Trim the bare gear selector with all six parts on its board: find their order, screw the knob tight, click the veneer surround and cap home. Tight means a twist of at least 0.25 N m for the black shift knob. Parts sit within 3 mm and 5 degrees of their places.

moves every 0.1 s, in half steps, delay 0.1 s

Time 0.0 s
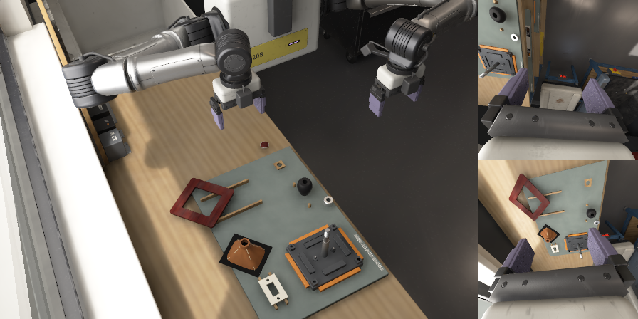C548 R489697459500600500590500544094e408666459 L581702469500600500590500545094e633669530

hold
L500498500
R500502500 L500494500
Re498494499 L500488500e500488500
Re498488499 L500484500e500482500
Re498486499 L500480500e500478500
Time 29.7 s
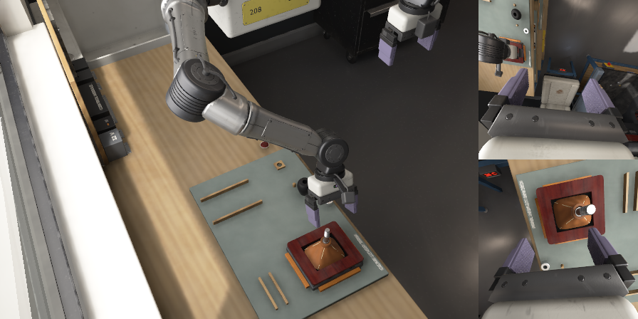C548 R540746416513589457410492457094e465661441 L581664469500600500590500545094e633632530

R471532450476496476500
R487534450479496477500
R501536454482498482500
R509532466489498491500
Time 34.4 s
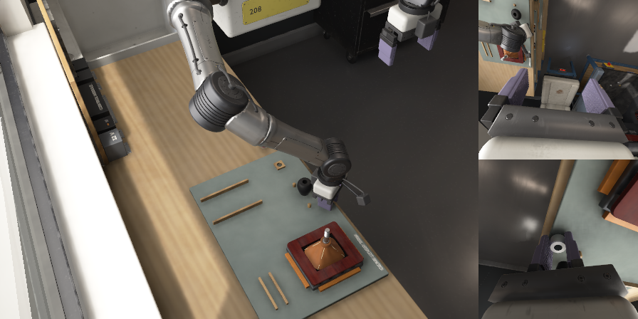C548 R544767445500600500445500416024e479670444 L581664469500600500590500545094e633631530

R497446476500478500500
R493448460500470500500
R493452454500464500500
R492454450500464500500
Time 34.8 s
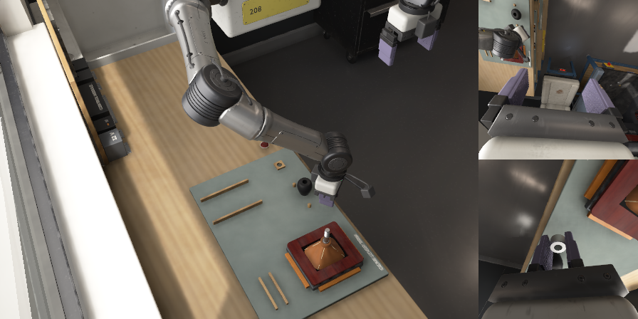C548 R543756439500600500462500408024e474664443 L581664469500600500590500545094e633631530

R491454448500464500500
R490456451501464502500
R492456450500466500500
R492456450500466500500
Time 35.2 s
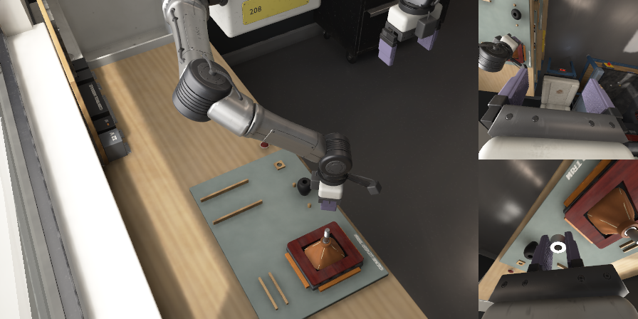C548 R541745427500600500491500400024e471659442 L581664469500600500590500545094e633631530

R492456450500464500500
R491456448500464500500
R491458448500464500500
R491460448500464500500
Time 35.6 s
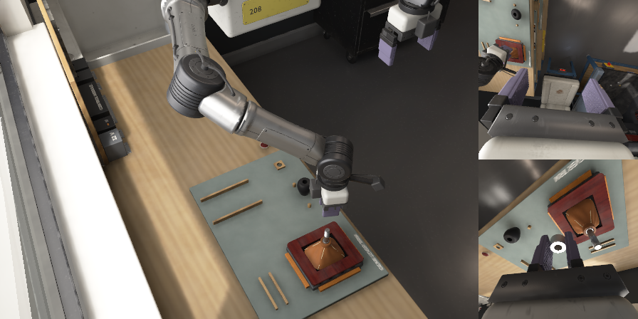C548 R539736417500600500515500401024e469656441 L581664469500600500590500545094e633631530

R492464450500466500500
R492474452498470501500
R493494462498476501500
R497512476500482500500
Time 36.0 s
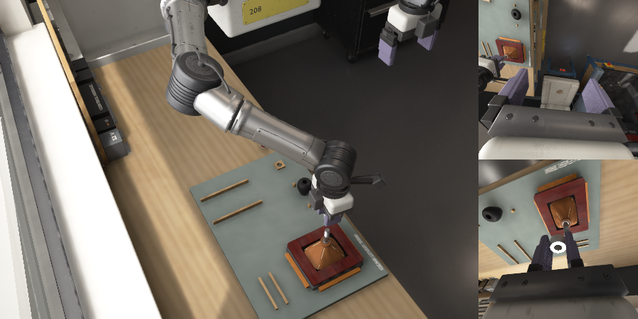C548 R537730406500600500539500408024e469656442 L581664469500600500590500545094e633631530

R499520488500490500500
R499518496500496500500
R500510500
R500504500
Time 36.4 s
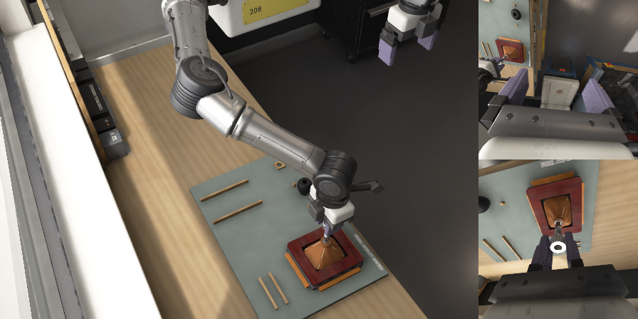C548 R537733404500600500545500411024e470659442 L581664469500600500590500545094e633631530

hold
hold
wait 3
R498506501
R498514501
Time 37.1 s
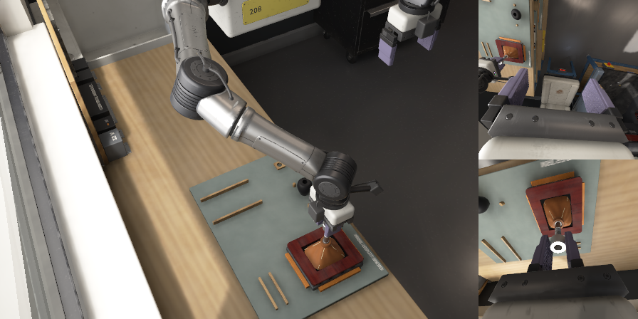C548 R537734404500600500545500411024e470659442 L581664469500600500590500545094e633631530

R498520501
R500522500
R500534500
R500548500
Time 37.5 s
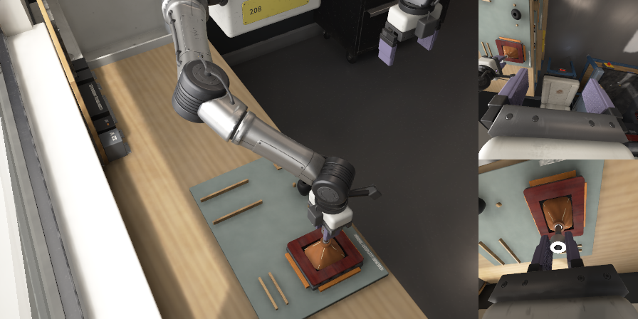C548 R537739404500600500545500410024e471663442 L581664469500600500590500545094e633631530

R500546500
R500534500
R500518500
hold
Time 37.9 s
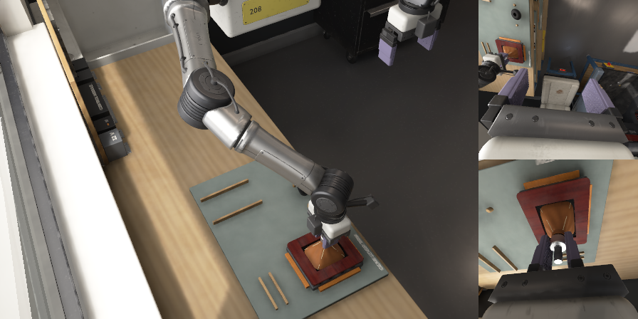C548 R537747404500600500545500410024e473667443 L581664469500600500590500545094e633631530

hold
R500500500500500500510
R500500500500500500509
hold
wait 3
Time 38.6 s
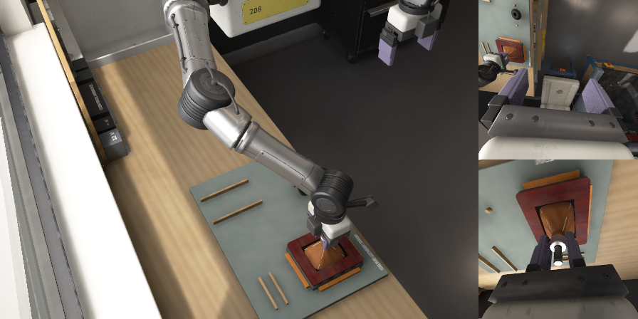C548 R537747404500600500545500410033e473667443 L581664469500600500590500545094e633631530

R500488500500496500510
R500468500500490500500e494476495
R499448502500480500515e486458496
R497436511500466500500
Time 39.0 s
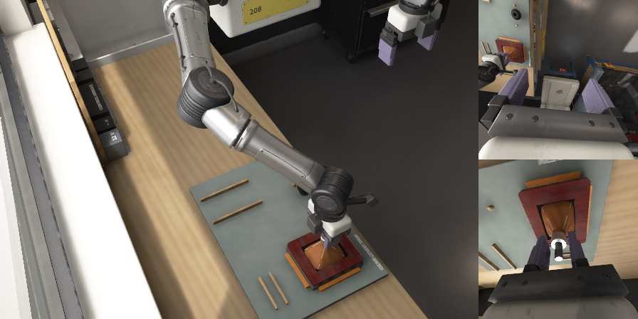C548 R537743404500600500549500413036e471663442 L581664469500600500590500545094e633631530

R497440526500456500512
R492458544502454499500
R491480563502450499506
R489506576500446500500
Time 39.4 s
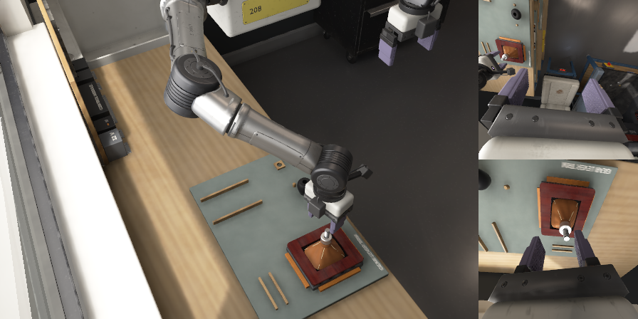C548 R535731411500600500575500434057e464655441 L581664469500600500590500545094e633631530

R487526583500442500500
R485534586501440502500
R485536586501438502500
R488536587502438499500
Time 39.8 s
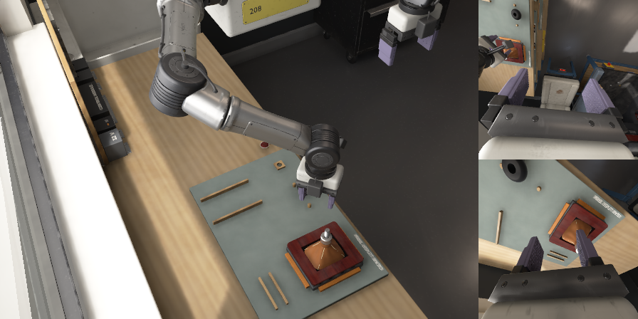C548 R532737429500600499596500473058e459656441 L581664469500600500590500545094e633631530

R488538587502440499500e499508498
R487540585500440500500
R490542574500444500500
R492544557502450499500
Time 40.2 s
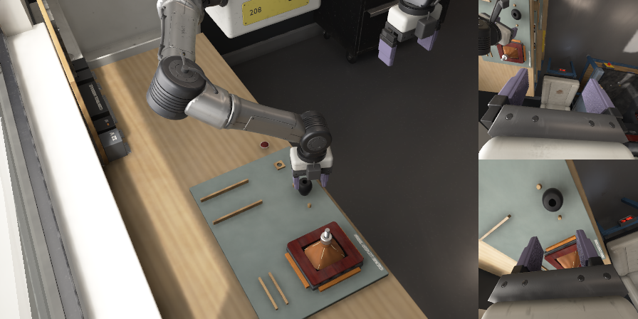C548 R530745448500600499598500519058e460659441 L581664469500600500590500545094e633631530

R494542537502462499500
R497532520500474500500
R498522509500484500500
hold
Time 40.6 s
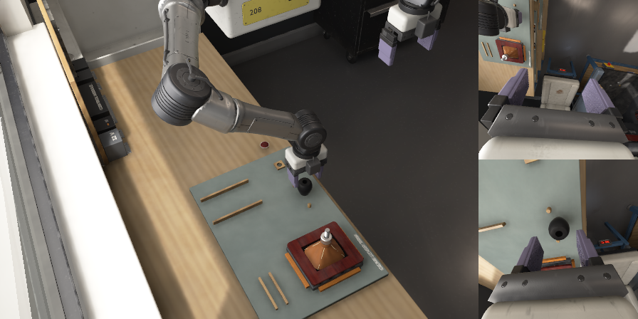C548 R529754455500600500589500545058e461663441 L581664469500600500590500545094e633631530

hold
hold
hold
hold
R501526498
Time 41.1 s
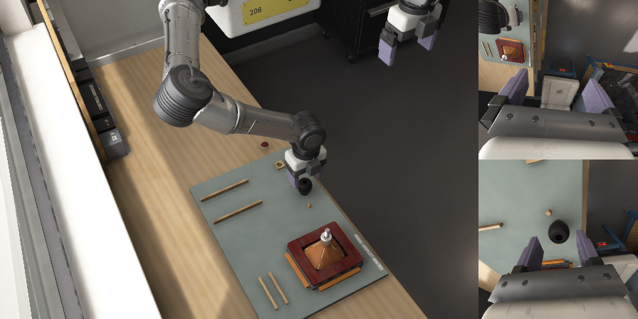C548 R529754455500600500589500545058e461663441 L581664469500600500590500545094e633631530

R503550497
R502552501
R501536502500500500472
R499520498
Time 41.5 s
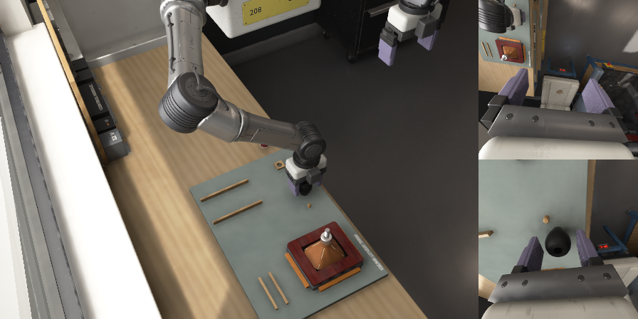C548 R529764455500600500589500545058e464670442 L581664469500600500590500545094e633631530

R499510498
R500504500
hold
hold
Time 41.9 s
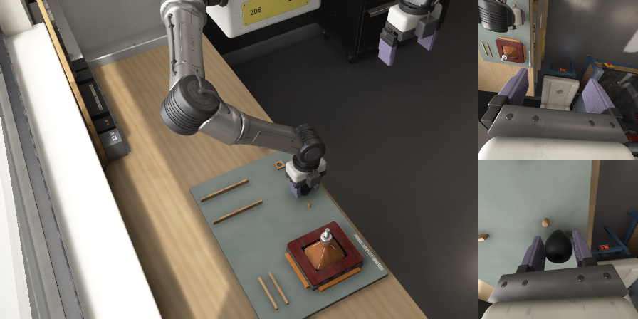C548 R529765455500600500589500545040e464671442 L581664469500600500590500545094e633631530

hold
hold
hold
R500474494e501478498
R502448485
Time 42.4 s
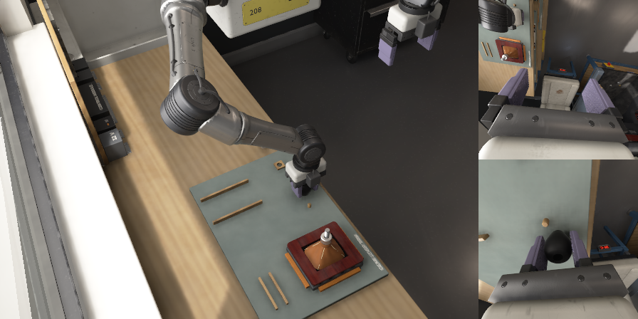C548 R529763455500600500589500545040e464669442 L581664469500600500590500545094e633631530

R506436457
R509436433
R514434419
R514436413
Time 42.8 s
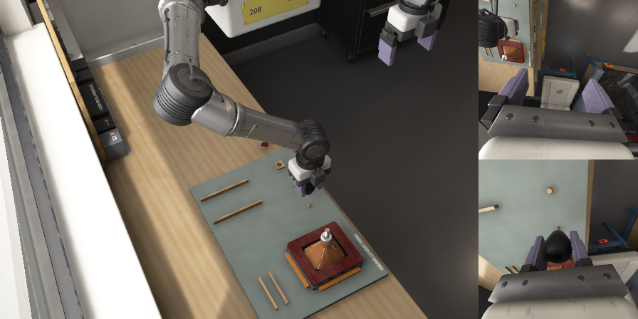C548 R531749442500600500589500545040e461660441 L581664469500600500590500545094e633631530

R513436409
R513436409
R513436411
R514440413
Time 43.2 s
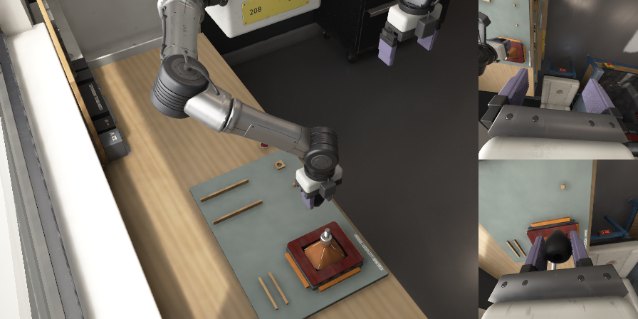C548 R534735422500600501589499545040e462656441 L581664469500600500590500545094e633631530

R513450415
R511462424
R509488445e530504502
R504512465e525510501
